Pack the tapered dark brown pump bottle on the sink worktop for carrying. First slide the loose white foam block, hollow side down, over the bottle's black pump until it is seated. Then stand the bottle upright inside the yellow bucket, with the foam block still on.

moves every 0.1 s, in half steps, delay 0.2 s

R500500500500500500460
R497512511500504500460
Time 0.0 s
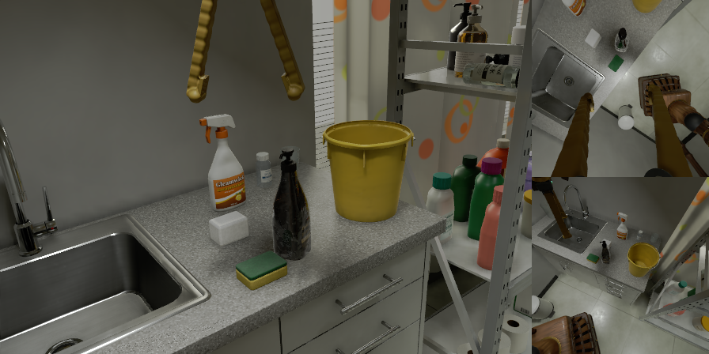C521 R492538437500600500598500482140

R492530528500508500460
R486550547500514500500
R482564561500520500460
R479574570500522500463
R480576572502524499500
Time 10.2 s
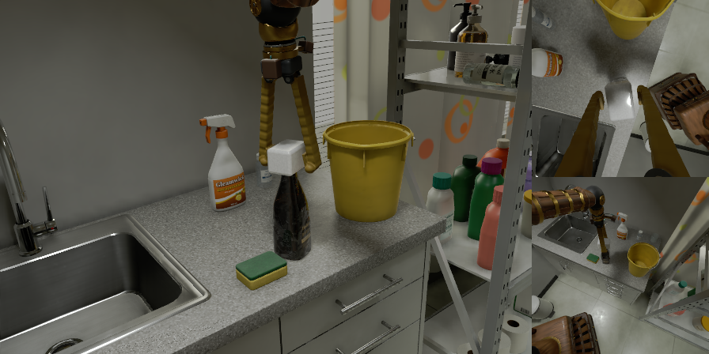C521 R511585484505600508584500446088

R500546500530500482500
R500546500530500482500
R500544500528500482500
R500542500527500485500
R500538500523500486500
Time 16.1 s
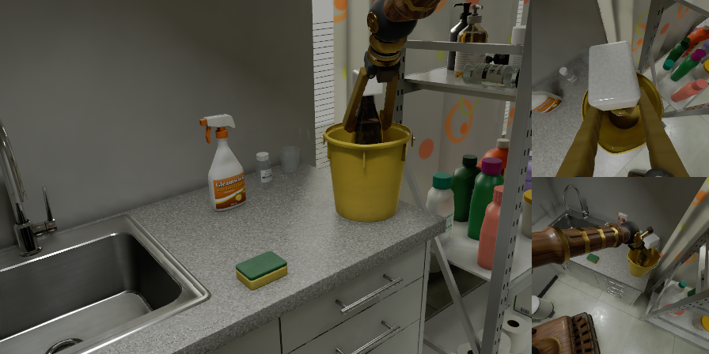C521 R563582538498581558600500504067

R499564498
R501544497
R501528497
R499520498
R499512498
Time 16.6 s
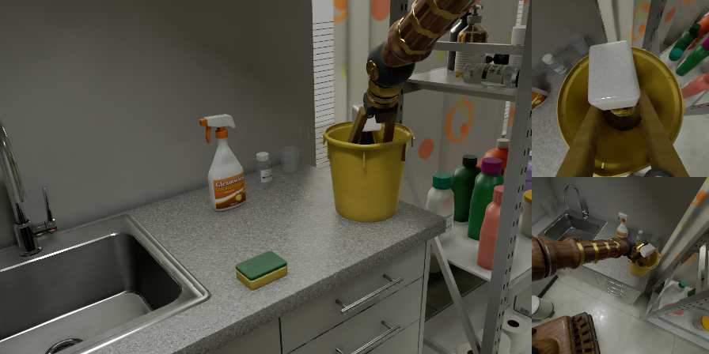C521 R563603538498582558600500503067

hold
hold
R500506500500500500519
hold
hold
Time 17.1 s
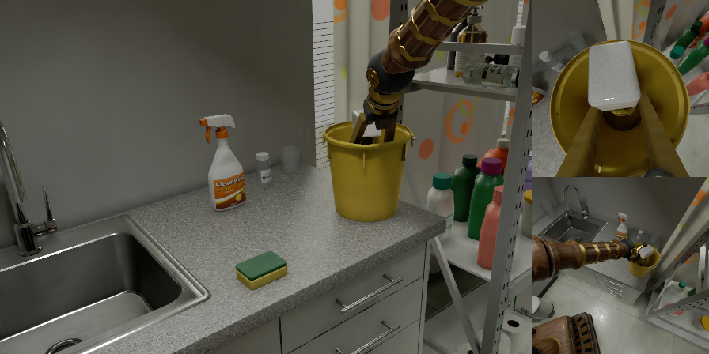C521 R563606537498582558600500503067

hold
hold
hold
hold
hold
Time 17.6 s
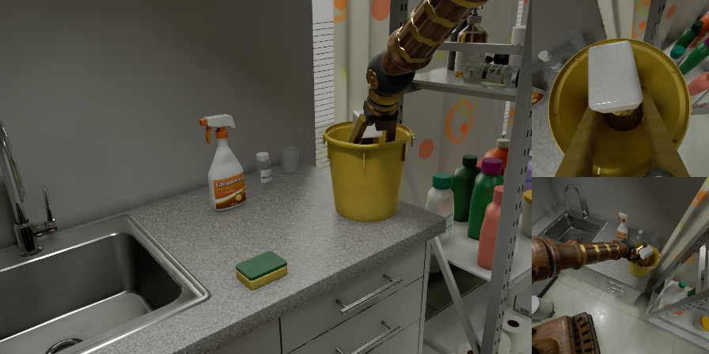C521 R563607537498582558600500504086

R501482497
R500452494
R500422487
R501402483500500500503
R501392478
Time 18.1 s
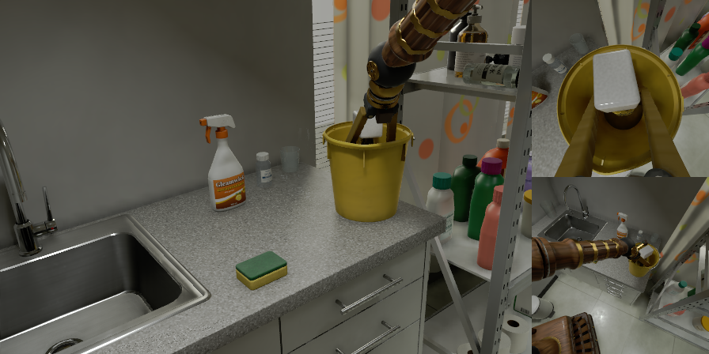C521 R563600536498582558600500503086

R503392470
R503398457
R502406442
R500414430
R501422422
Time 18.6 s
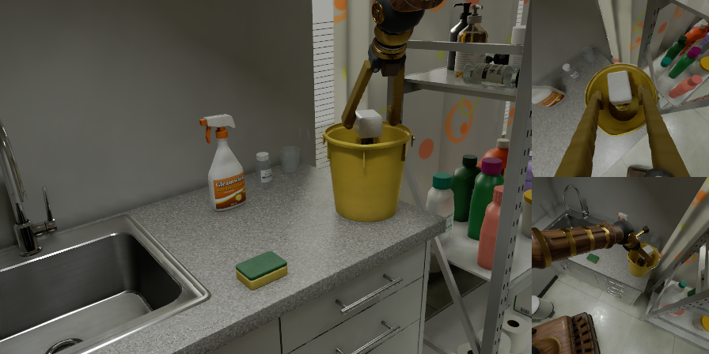C521 R564573528498581558600500503089

R503434425
R503450440
R502468461
R501484483
hold
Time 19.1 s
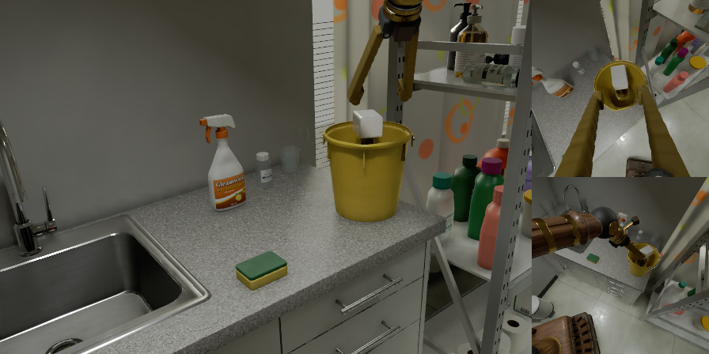C521 R564555510498581558600500503089

hold
hold
R500500500
hold
hold
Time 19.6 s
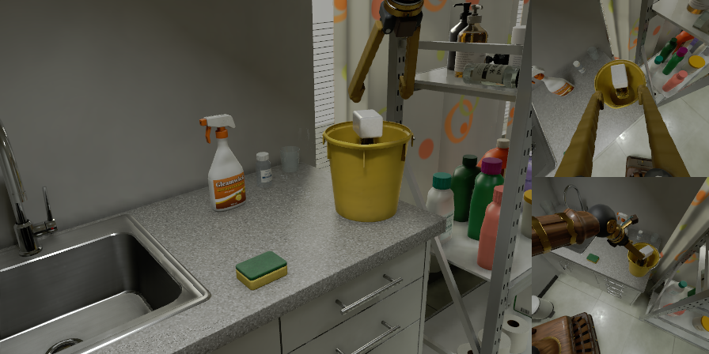C521 R564554509498582558600500503089

hold
hold
hold
hold
hold
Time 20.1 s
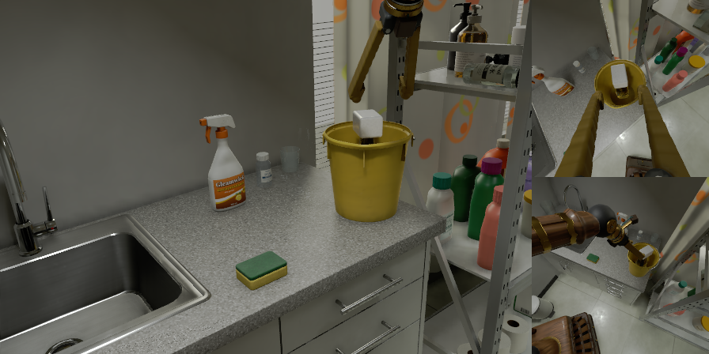C521 R564554509498582558600500503089

done
